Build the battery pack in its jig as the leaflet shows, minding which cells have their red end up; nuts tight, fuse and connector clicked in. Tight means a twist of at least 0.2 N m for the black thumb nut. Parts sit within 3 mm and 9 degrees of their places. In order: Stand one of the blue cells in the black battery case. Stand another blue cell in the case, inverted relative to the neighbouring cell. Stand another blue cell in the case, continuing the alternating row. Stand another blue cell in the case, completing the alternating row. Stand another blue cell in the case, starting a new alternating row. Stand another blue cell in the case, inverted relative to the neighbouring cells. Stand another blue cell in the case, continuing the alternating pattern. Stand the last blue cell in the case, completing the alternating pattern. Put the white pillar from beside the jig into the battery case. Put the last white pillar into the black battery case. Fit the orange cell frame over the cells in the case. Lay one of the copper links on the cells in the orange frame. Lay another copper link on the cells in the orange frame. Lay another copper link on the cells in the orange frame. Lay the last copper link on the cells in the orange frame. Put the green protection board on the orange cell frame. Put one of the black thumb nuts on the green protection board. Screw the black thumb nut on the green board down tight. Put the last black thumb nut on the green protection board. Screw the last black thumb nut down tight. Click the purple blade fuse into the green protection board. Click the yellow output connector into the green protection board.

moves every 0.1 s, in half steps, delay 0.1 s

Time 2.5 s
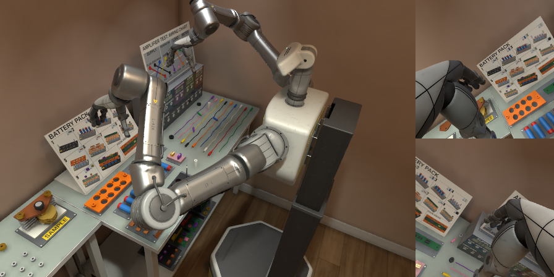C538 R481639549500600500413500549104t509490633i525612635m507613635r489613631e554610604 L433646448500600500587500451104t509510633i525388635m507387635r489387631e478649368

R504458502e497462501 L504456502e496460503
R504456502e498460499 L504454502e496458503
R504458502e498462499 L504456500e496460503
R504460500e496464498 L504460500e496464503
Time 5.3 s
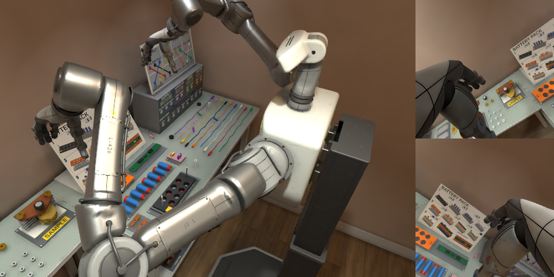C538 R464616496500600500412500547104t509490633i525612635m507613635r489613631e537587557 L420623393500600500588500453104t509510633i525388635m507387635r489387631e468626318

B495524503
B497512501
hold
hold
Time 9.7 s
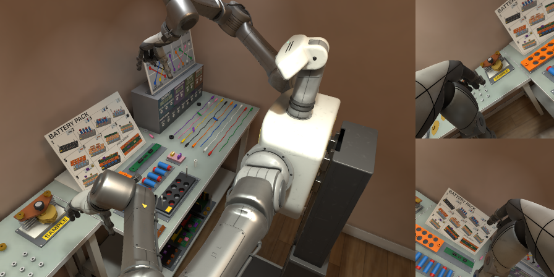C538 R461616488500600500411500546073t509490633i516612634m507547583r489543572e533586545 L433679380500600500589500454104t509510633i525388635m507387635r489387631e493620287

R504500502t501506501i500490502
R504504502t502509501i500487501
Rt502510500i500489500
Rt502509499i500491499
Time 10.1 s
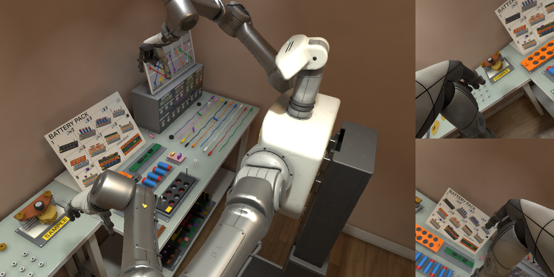C538 R461617488500600500411500546059t510498634i517599636m507547580r489544572e533586545 L433679380500600500589500454104t509510633i525388635m507387635r489387631e493620287

Rt502509500i500491500
Rt502509500i500490500
Rt502510500i500490500
Rt502510500i500490500
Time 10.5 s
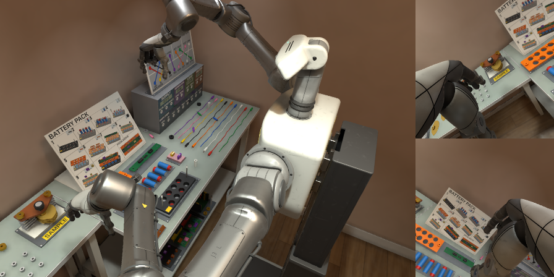C538 R461617488500600500411500546041t512510634i517587636m507547580r489544572e533587546 L433679380500600500589500454104t509510633i525388635m507387635r489387631e493620287

R505498503t502510500i500490500
R508498502t501508500i499495500
R508498502t501507500i500495500
Rt500501500
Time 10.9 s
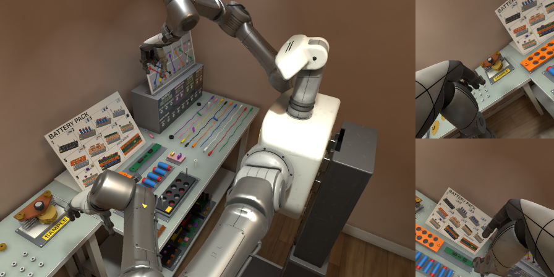C538 R462617488500600500411500546024t514522634i516577636m507547580r489544572e533587546 L433679380500600500589500454104t509510633i525388635m507387635r489387631e493620287

Rt500513498i502482496m500500498r500500498
Rt500500501i500498500m499500500r500500499
Rt500501501
Rt500499501m500500501r500500501
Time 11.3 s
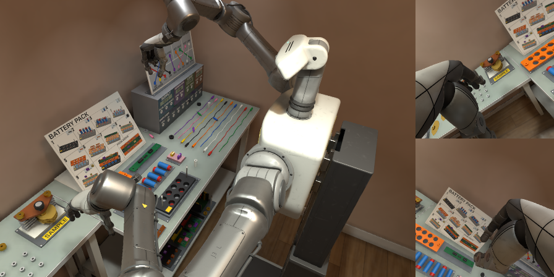C538 R462617488500600500411500546014t515528634i517568635m507547580r489544570e533586546 L433679380500600500589500454104t509510633i525388635m507387635r489387631e493620287

R503502499497500501500
R501506494490502502500
R497514488482506505500
R494520481475508506500
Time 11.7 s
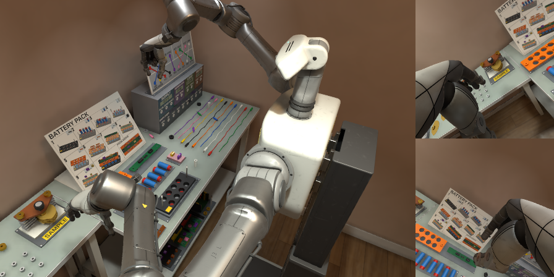C538 R462618487500600497412501547016t515528635i517572636m507547580r489544571e533588546 L433679380500600500589500454104t509510633i525388635m507387635r489387631e493620287

R493524474466510506500
R493528470459514507500e498544517
R493530463450516507500e503550521
R496528458440520504500e506558525
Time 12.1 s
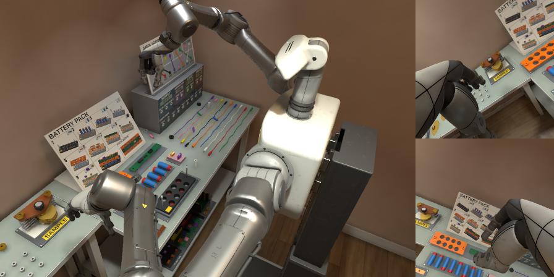C538 R459623481495597474415509552016t515528635i517572636m507547580r489544571e532595549 L433679380500600500589500454104t509510633i525388635m507387635r489387631e493620287

R499526451431524500500e503572526
R508528442419526492500e505586527
R525530425407522477500e507596526
R548524410398512457500e503608517
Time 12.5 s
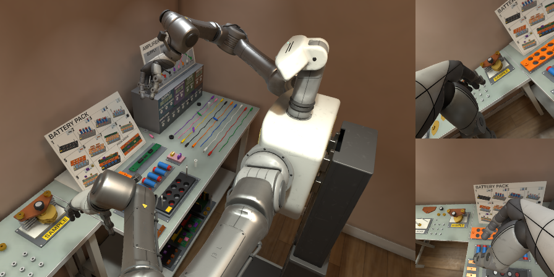C538 R459629466487568428427543553016t515528635i517572636m507547580r489544571e533609554 L433679380500600500589500454104t509510633i525388635m507387635r489387631e493621287

R567510404400502445500e500612509
R570490412404496438500e501608503
R564470429404496433500e501610494
R548456452404498427500e508616493
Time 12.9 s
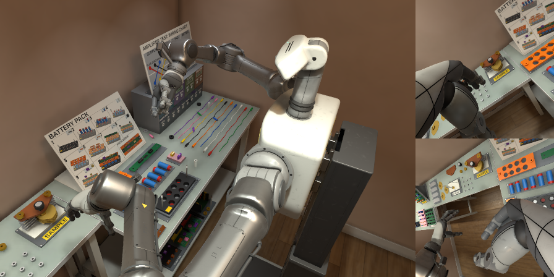C538 R472627445499506400457590506015t515528635i517573636m507547580r489544571e534630557 L433679380500600500589500454104t509510633i525388635m507387635r489387631e493621287

R526448479403500420500e511622486
R499448506402502413500e517624479
R474462530403506406500e527624477
R452486548407506399500e534624472
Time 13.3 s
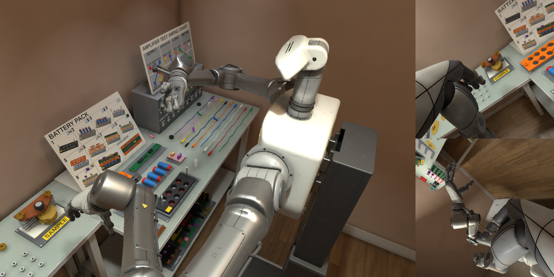C538 R474614443481445418512581443015t515528635i517573636m507547580r489544571e536652555 L433679380500600500589500454104t509510633i525388635m507387635r489387631e493620287

R435516560411504395500e539624466
R426550566415504392500e546620460
R422590564417502386500e553616455
R426626557422500386500e559608451
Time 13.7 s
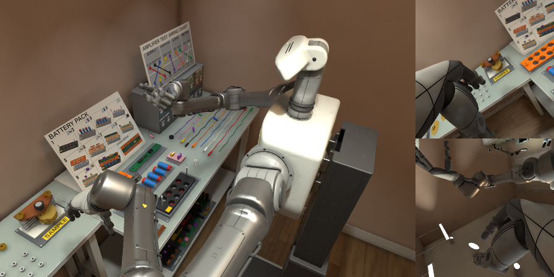C538 R457620457430442459546507412015t515528635i517573636m507547580r489544571e544676549 L433679380500600500589500454104t509510633i525388635m507387635r489387631e493621287

R432660554430504384500e565598454
R445680558451514390500e570578465
R464678569479524405500e566552483
R484660579503528421500e559528498
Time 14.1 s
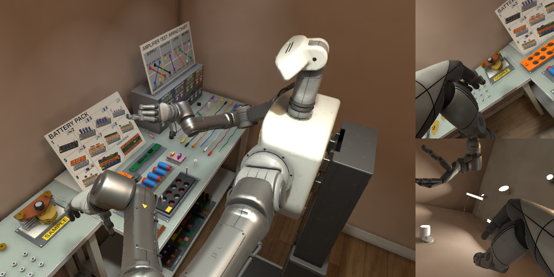C538 R441656470402500479517440422015t515528635i517573636m507547580r489544571e558695541 L433679380500600500589500454104t509510633i525388635m507387635r489387631e493620287

R505644580516524430500e551516505
R523634576521520434500e546510507
R539624570519516438500e541508507
R551614565517514442500e539504508
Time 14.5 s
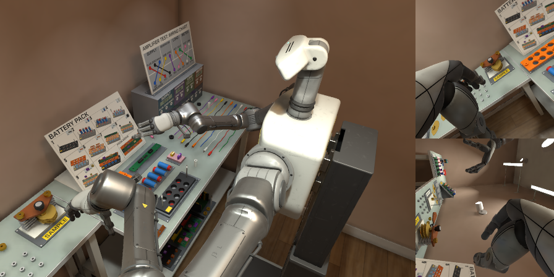C538 R442685485410543495480448417015t515528635i517573636m507547580r489544571e569699542 L433679380500600500589500454104t509510633i525388635m507387635r489387631e493620287

R561600557516508448500e534502508
R565588549515506452500e530502506
R567576541513504455500e526500506
R565562536513502460500e522498506
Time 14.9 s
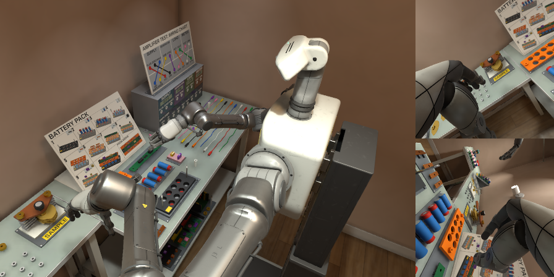C538 R457711499436576508456473414015t515528635i517573636m507547580r489544571e578700543 L433679380500600500589500454104t509510633i525388635m507387635r489387631e493620287

R560550532510500465500e518498504
R554540526508500470500e513498504
R546532520507498477500e512498503
R535522515504498482500e507498503
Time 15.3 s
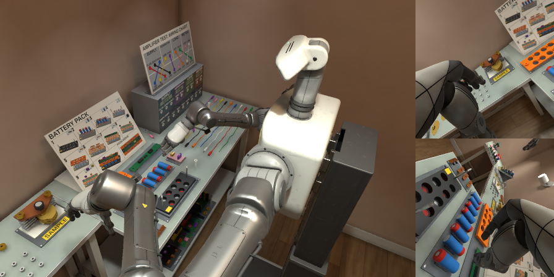C538 R470723505456589514452490413015t515528635i517573636m507547580r489544571e583700544 L433679380500600500589500454104t509510633i525388635m507387635r489387631e493620287

R522512509503500488500e501498503
R513504504e499500502
R505500503501500498500e497500501
hold
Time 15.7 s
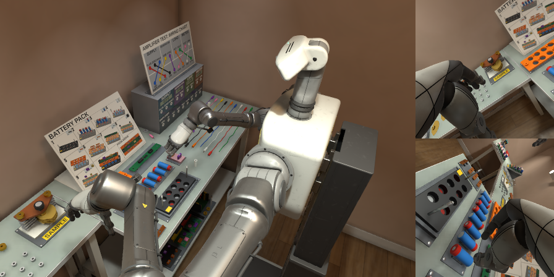C538 R474725507462591516451495413015t515528635i517573636m507547580r489544571e585700544 L433679380500600500589500454104t509510633i525388635m507387635r489387631e493620287

hold
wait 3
R501498498
hold
hold
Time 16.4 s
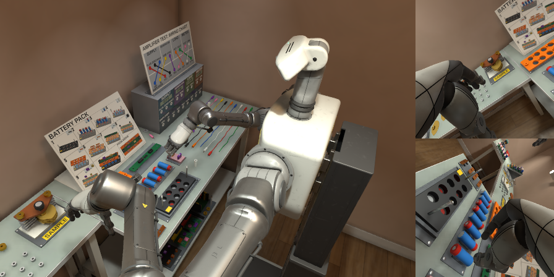C538 R474725507462591516452495413015t515528635i517573636m507547580r489544571e584700544 L433679380500600500589500454104t509510633i525388635m507387635r489387631e493620287

hold
R505516498
R509536495
R507558495
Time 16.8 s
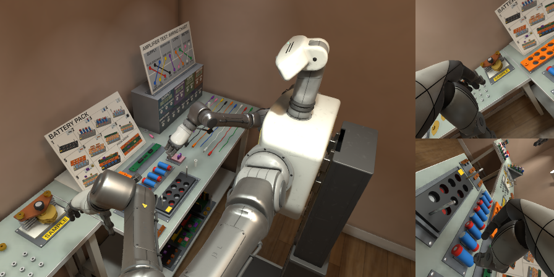C538 R474728507462591516452495413015t515528635i517573636m507547580r489544571e585700544 L433679380500600500589500454104t509510633i525388635m507387635r489387631e493620287

R504570495498500499500
R499556497
R497532501
R499512502
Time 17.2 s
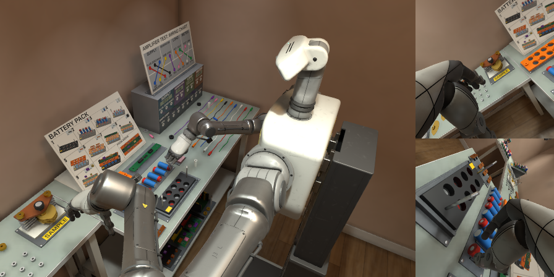C538 R474740506463592515452495413015t515528635i517573636m507547580r489544571e587704540 L433679380500600500589500454104t509510633i525388635m507387635r489387631e493620287

R502504501
hold
hold
R499506502
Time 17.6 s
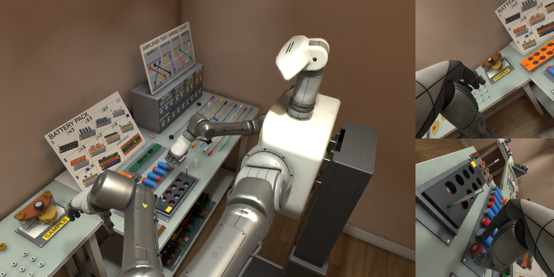C538 R474741506463592515452495413015t515528635i517573636m507547580r489544571e587704539 L433679380500600500589500454104t509510633i525388635m507387635r489387631e493620287

R494514504
R491522505
R493524505
R493520505
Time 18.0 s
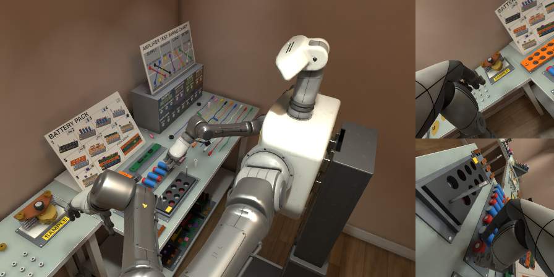C538 R472745507463592515452495413015t515528635i517573636m507547580r489544571e586705539 L433679380500600500589500454104t509510633i525388635m507387635r489387631e493620287

R496516505
hold
R502502501
hold
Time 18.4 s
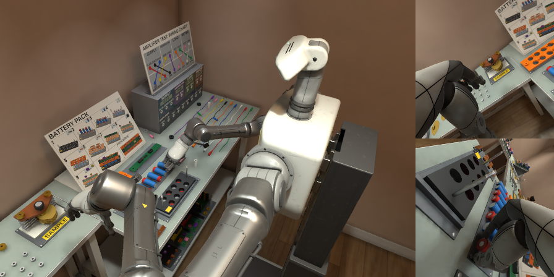C538 R471748507463592515452495413016t515528635i517573636m507547580r489544571e585705538 L433679380500600500589500454104t509510633i525388635m507387635r489387631e493620287

hold
Rt501505500i500496500
Rt501507500i500495500
Rt501506500i500499500
Rt500502499i500497499
Rt501516495i502483495m500500498r500500498
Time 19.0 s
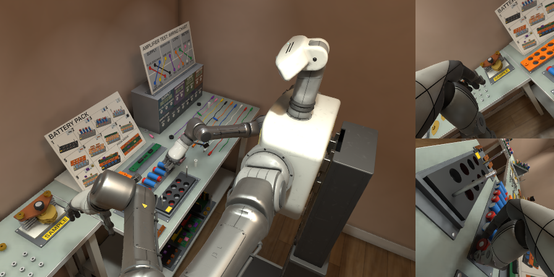C538 R471748507463592515452495413011t515532635i517571636m507547580r489544571e585705538 L433679380500600500589500454104t509510633i525388635m507387635r489387631e493620287

Rt503529489i505469488m500500496r500500497
Rt504538482i507461481r500500497
Rt504538483m500500497r500500497
R502490501t504537483m500500497r500500497
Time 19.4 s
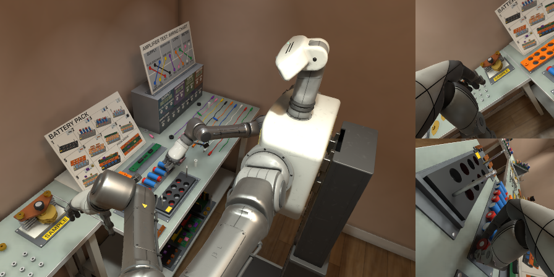C538 R471748507463592515452495413008t516534634i517569635m507547577r489544569e585705538 L433679380500600500589500454104t509510633i525388635m507387635r489387631e493620287

R502476501t504537483m500500497r500500497e497498501
R502462501496502494500t504537483m500500497r500501497
R499454497490506480500t504537483m500500497r500501497
R495450491485510471500t504537483m500500497r500501497
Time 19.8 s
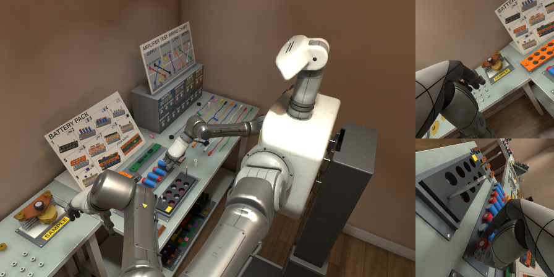C538 R471745507463592515451495413008t516535634i517569636m507548574r489544565e584705539 L433679380500600500589500454104t509510633i525388635m507387635r489387631e493620287

R494452486483512467500t504537483m500500497r500501497
R494458479480512468500t504537483m500500497
R495462473480512468500t504537483m500501498r500501499
R496468467479512470500t504537483
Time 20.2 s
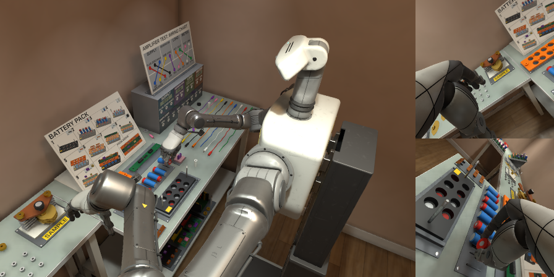C538 R471736505484598506444496417008t516535634i517569636m507548570r489545561e573700542 L433679380500600500589500454104t509510633i525388635m507387635r489387631e493620287

R497474465479512470500t504537483
R496480462479512470500t504537483
R495484460476512471500t504537483
R496488458476512471500t504537483
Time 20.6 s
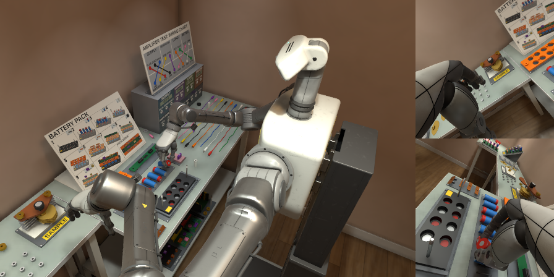C538 R470730497506599491436498423008t516535634i517569636m507549568r489546561e563698540 L433679380500600500589500454104t509510633i525388635m507387635r489387631e493620287

R497490461476512473500t504537483
R497492461476514473500t504537483e472512471
R498496459475514474500t504537483e475514470
R499498457475512474500t504537483e478512472
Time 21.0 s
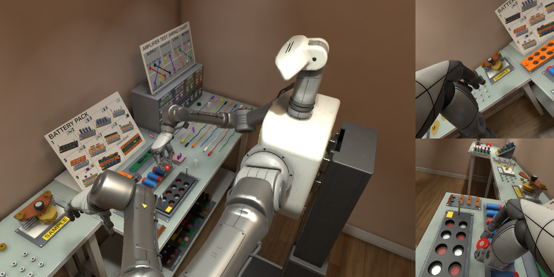C538 R470727486528591470428499431008t516535634i517569636m507549568r489546561e557699536 L433679380500600500589500454104t509510633i525388635m507387635r489387631e493620287

R498498459475512474500t504537483
R498500459474512476500t504537483
R498502459471512477500t504537483
R500502460471512477500t504537483
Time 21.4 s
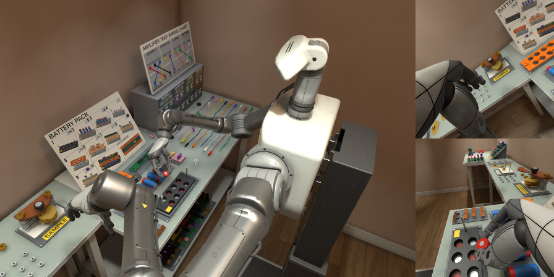C538 R469727476541577451422501437008t516535634i517569636m507549568r489546561e553702530 L433679380500600500589500454104t509510633i525388635m507387635r489387631e493620287

R500504460471514477500t504537483
R500510458471514477500t504537483
R500514460470512479500t504537483
R501516467473510482500t504537483
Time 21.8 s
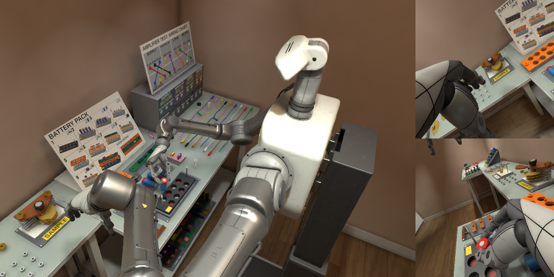C538 R469728466547557432417503444008t516535634i517569636m507549568r489546561e553706523 L433679380500600500589500454104t509510633i525388635m507387635r489387631e493620287

R503518479480508486500t504537483
R504514491488506492500t504536483
Rt504536483
R502500501t504536483
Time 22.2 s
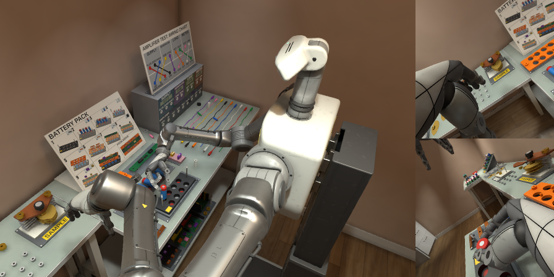C538 R469730461548541423414503449008t516535634i517569636m507549568r489546561e554710518 L433679380500600500589500454104t509510633i525388635m507387635r489387631e493620287

Rt504536483
Rt504536483
R501496498503500499500t504536483
R500494496508500497500t504536483
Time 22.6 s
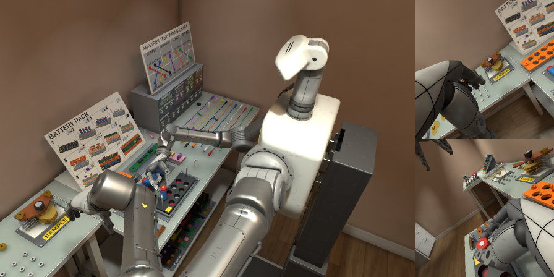C538 R469731461548540422414503449008t516535634i517569636m507549568r489546561e554710517 L433679380500600500589500454104t509510633i525388635m507387635r489387631e493620287

R500498496508500497500t504536483
R504506497t504536483
R503512499t504536483
R502516501t504536483
